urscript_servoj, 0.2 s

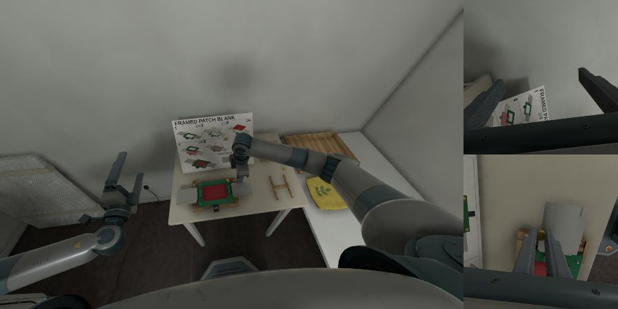R joints 50 28 -72 103 55 -95 -22, 530 -105 158, 0 0 -100, -100 -1 0, 15. L joints 21 66 -75 134 -59 -73 16, 532 326 351, 100 1 0, 0 0 100, 128. Torso joints 938. Base. Head -8 51. Camera 131 -9 858, 62 -9 -78, -14 -99 0
servoj([0.8683, 0.4803, -1.2522, 1.8052, 0.9624, -1.6592, -0.3838]) # right
rq_move(226) # right
servoj([0.3656, 1.1511, -1.3005, 2.3340, -1.0215, -1.2699, 0.2794]) # left
rq_move(0) # left
set_torso([0.938])
set_base([0.000, 0.000, 0.0000])
set_head([-0.1368, 0.8853])

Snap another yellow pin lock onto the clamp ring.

servoj([0.8611, 0.3661, -1.2885, 1.8159, 0.9281, -1.7036, -0.2708]) # right
rq_move(255) # right
